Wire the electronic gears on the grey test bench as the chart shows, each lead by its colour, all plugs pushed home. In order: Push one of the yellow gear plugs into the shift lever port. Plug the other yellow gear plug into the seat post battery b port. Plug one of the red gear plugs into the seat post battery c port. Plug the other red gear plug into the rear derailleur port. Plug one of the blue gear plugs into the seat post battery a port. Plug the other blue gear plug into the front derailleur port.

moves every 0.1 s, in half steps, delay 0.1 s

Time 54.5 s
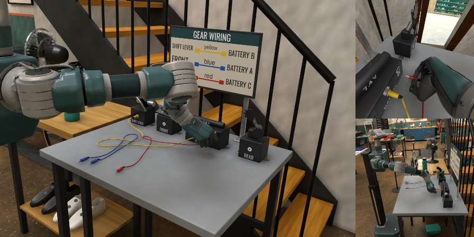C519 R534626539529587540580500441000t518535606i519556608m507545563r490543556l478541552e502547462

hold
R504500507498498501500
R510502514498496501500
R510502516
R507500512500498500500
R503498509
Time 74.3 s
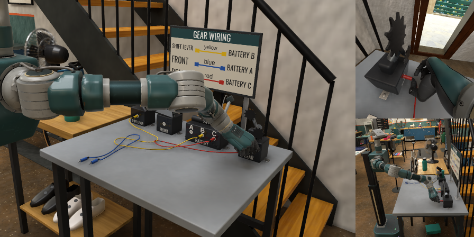C519 R567623519533586538577500436007t517531607i518561608m507545563r490543556l478541551e506549445

R417470485513556485500m500500506r500498507l501498506
R400474492508562488500m499500506r500499504l500499504
R395482495504564493500m499499505r500500503l500500503
R392486498501564496500r500500502l501500502e480508573
R391490500498564499500m500500502l501499502
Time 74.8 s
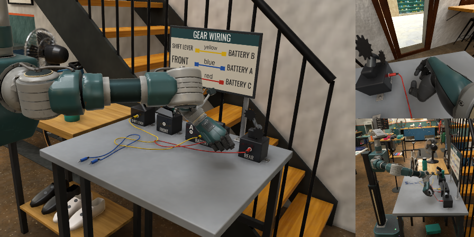C519 R545617515558578522534500406006t517531607i518562608m506544573r490541563l478540557e504549456

R390492504498564501500r500500502l501500501
R390494504500564500500r500499501l500500501
R390496504500564500500r500499501
R392496505498564499500r500499501
R391496508498564499500e450456575
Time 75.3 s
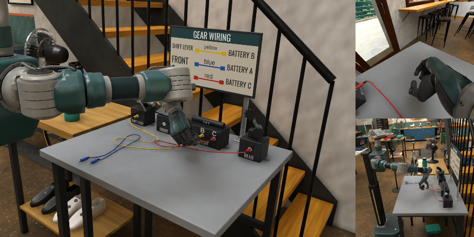C519 R517615515561578486477501403006t517531607i518562608m506544574r490540565l478539559e495548475

R391500508499564502500e460480557
R393500509500564500500e471506539
R393504507499564502500e482518524
R393504507499564502500
R393506507500566500500
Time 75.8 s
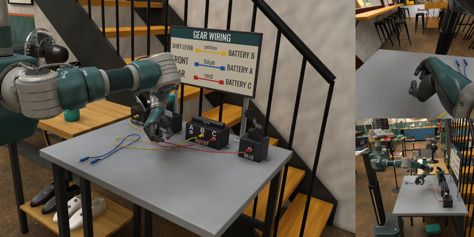C519 R489615515544577454428500431006t517531607i518562608m506544574r490540566l478539559e488547485

R393508507500566500500
R393510507499564502500
R393512507499564502500
R394516505502566501500
R394518503504566501500
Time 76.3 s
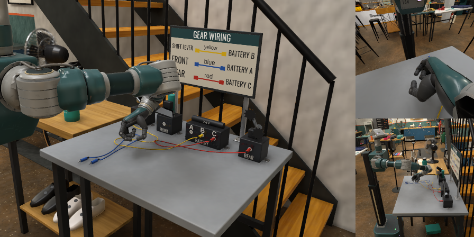C519 R460618516512577437402501482006t517531607i518562608m506544574r490540566l478539559e492552481

R399522503506566502500e527504460
R412524500511566499500e532500449
R432526498516564496500
R457522495520552496500
R476518495521540494500
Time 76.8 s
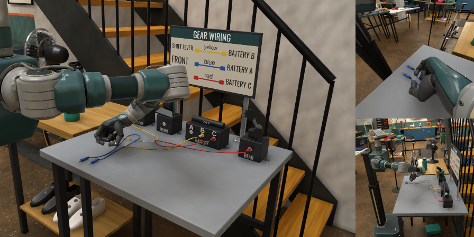C519 R437625516479582447408502538006t517531607i518562608m506544574r490540566l478539559e500551467

R486512498514524494500
hold
hold
hold
hold
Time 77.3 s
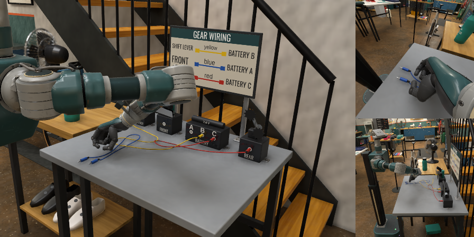C519 R435627516475587457414501551006t517531607i518562608m506544574r490540566l478539559e501550463

hold
R498500499
R498502499
hold
hold
hold
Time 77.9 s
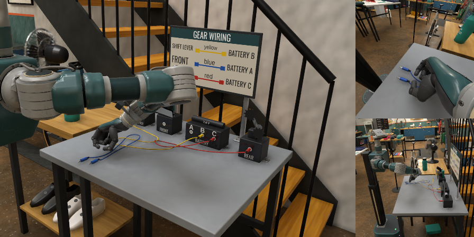C519 R435628516475587457414500551006t517531607i518562608m506544574r490540566l478539559e502551463

R488508484501500502500
R481518467
R479526460503500505500
R481528465503502505500
R488528478
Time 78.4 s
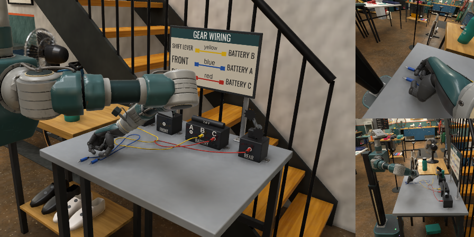C519 R431633509472587459414497551006t517531607i518562608m506544574r490540566l478539559e503554458

R494522492
R496518501
R496514501
R498508499
hold
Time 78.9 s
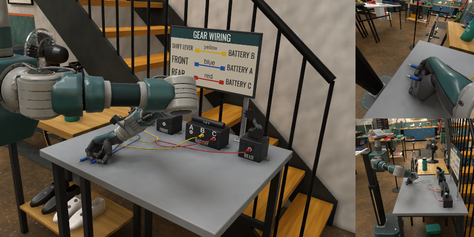C519 R431637508472587459414497551006t518532606i518562608m506544574r490540566l478539559e503556459

hold
Rt500502500i500497499
Rt500504501i500494500
hold
R498502499499500498500t499503500i500495500
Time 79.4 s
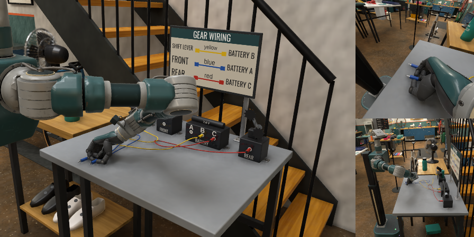C519 R431637508472587459414497551001t518535606i518558609m506544574r490540566l478539559e503556459

Rt499499500i500498499
R497502497497500495500t499503498i501495497m500500498r500500498l501500499
R499504498t500507496i502491495m500500497r500500497l501500497
R499502498499498498500t501509496i502490495m500500497
Rm500500497r500500497
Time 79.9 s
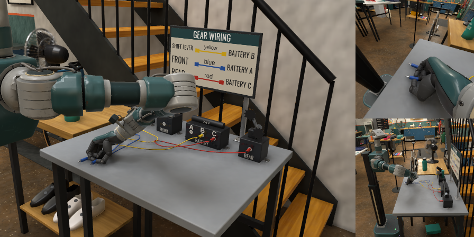C519 R431637508474587457414500551000t518535606i519556607m506544572r490540564l479539558e502555460

Rm500500497r500500497l501500498
Rm500500497l501500498
Rm500500497r500500497l500500498
Rt501509496m500500497l500500498
hold
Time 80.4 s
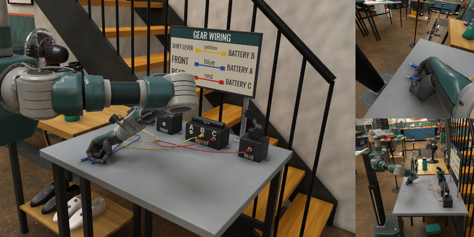C519 R431637508475587457414500551000t518535606i519556608m506544567r490540560l479539554e502555460

Rm500500497r500501497l500501498
R498498499
R500488500
R504474501496494501500t500508496m500501498r500501499l500501499
R511460505488482505500t500505497i501494497l500501499
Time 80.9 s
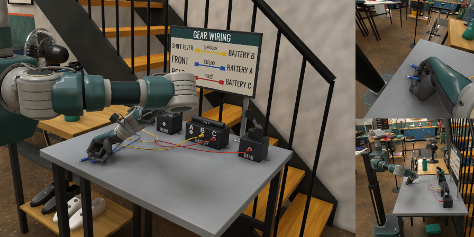C519 R432634508475586456413500549000t518535606i519556608m506544564r490541557l478541552e502554460

R519456512483466507500t500504498i501495498m500501499r500502499
R532456518481452507500t500505497i501494497
R542462521484442505500t500506497
R547468523489438503500t500507497i501493496
R549476523492438500500t501508496i502492495
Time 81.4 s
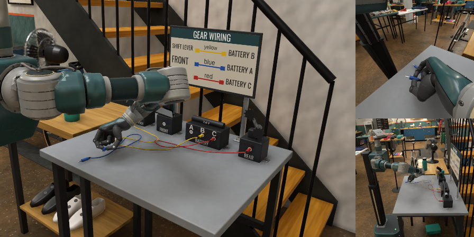C519 R443624512495578437400500508000t518535606i519555608m506545563r490543556l478541551e495553476

R553482525496438499500t501509495i502491495
R555486525500438500500t501510495
R555490525501436498500
R555494525501436498500
R555496525501438498500
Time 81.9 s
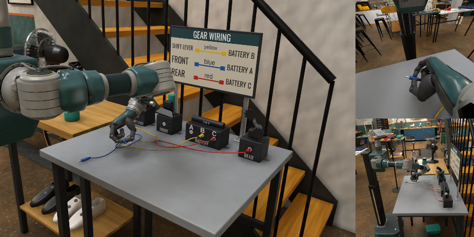C519 R459620519530577444412500453000t518535606i520555608m506545563r490543556l478541551e484552490

R555498525501438498500
R555498525501436498500
R555500525500436500500e472486525
R555502525500436500500
R556504528501436498500
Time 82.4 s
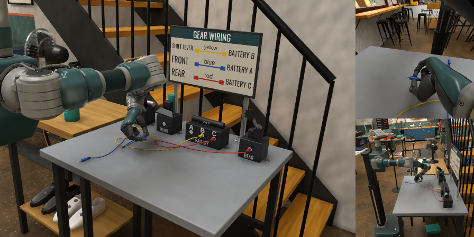C519 R476620527555577469451499413000t518535606i520555608m506545563r490543556l478541551e477549497

R556506528501438498500
R556506528501438498500
R556506528500436500500
R554506529500436500500
R554508529502438501500
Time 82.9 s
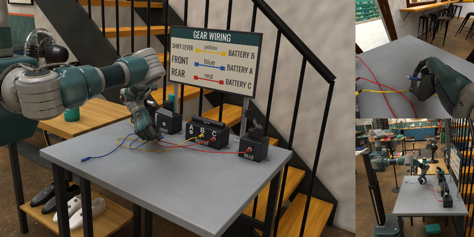C519 R492622536564577503506499400000t518535606i520555608m506545563r490543556l478541551e477544496

R553510531502438501500e529492473
R553510533499438504500e543514461
R551510532498438508500e545508455
R546512533495438511500e538498457
R538510533492442512500e533500462
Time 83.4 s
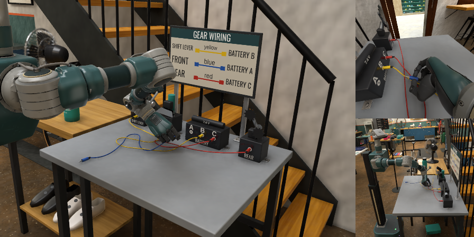C519 R505625546548581534559499419000t518535606i520555608m506545563r490543556l478541551e487544486

R527508527487454515500e526506468
R520504523488470513500t502510495i500490494e517510480
R518502524494486506500t502508496i500492495e503510497
R514502521t502505498i500495497r499501499e496510507
R507498517t501504498i501496498r499501500e492506512
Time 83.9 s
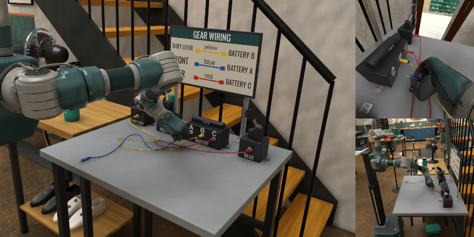C519 R511627553532587537577499436000t519535606i519555608m506545563r490543556l478541551e490545483

R503498509
Rm500500501
hold
hold
hold
R505496510497494503500
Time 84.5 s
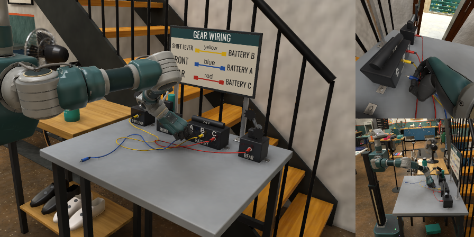C519 R512627555532587537577499436000t519535606i519555608m506545563r490543556l478541551e489545483

R511496518494488505500
R511496518494490505500
R507498512498496501500
R503498509
R500498506
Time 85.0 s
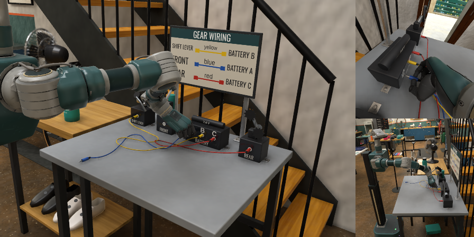C519 R515626558527589536580499440000t519535606i519555608m506545563r490543556l478541551e489546484

R501498504
R501498504
R501500504
R499500504
hold
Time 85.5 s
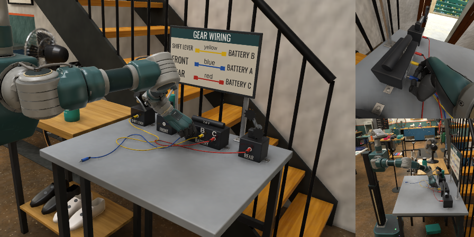C519 R516626560528589536580499440000t519535606i519555608m506545563r490543556l478541551e488546485

R499498502t500505498i501495497
Rt500506497i501494496
Rt500507497i501493496
Rt501510495i502490494
R499498504500502500500t502517490i503484489m500500501r500499501l501500501
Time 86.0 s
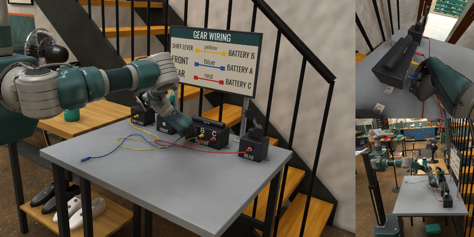C519 R516626560528589536580499440000t518535606i519555608m506545563r490543556l478541551e488547485

R502498507t504524484i505478482
R501496509500502500500t504524484i503477481m500500499
R503496509500504500500m500500499r500501499l500500499
R506498508
R504498507501504498500
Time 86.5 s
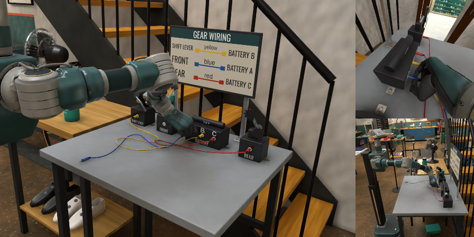C519 R516626561528589535579500438000t517536606i519555608m506545563r490543557l478541552e487548487

R505496510
R507496512501504498500
R509496513502504501500
R510496514502504501500
R509496513500504500500
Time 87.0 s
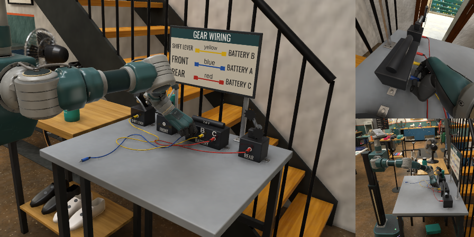C519 R517626562529589535577500436000t516536606i519556609m506545563r490543556l478541551e485549489

R507496512501504498500
hold
hold
R505496506500496500500t505522486i505478483m500500499l500501500
R502496501500494500500t504518489i504481487r500500499
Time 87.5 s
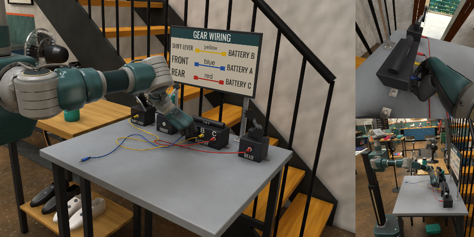C519 R518626563530589534575499434000t515537606i519556609m506545563r490543556l478541551e484549489

R501498498501494498500t504516491i504483489
R497498495501496498500t504514492i503485490
R495498494500496500500t503513493i503486491
R495498494t503512494i503487492
R495498494500498500500t502508496i502491495
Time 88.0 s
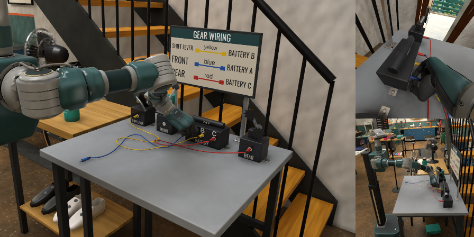C519 R518626562528589535579499438000t517536606i519555609m506545562r490543556l478542551e486548487

Rt501505498i501494497
Rt501505497
Ri500495497
Rt500504498
R495498496t500502499i501499499
Rt500499500i500501500
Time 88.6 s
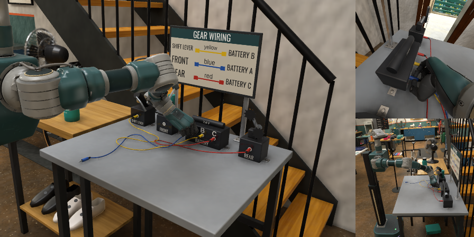C519 R517626562528589535579499439000t517535606i519555609m506545562r490543556l478542551e487547487

R494498494i500502500
R492498491t500498500i500502500
R490494486t500497500i500502500
R487488481t500495500i500506500m500499502r500499501l500499501
R477474472503500497500t500497500i499505499m500499506r500499502l501498504
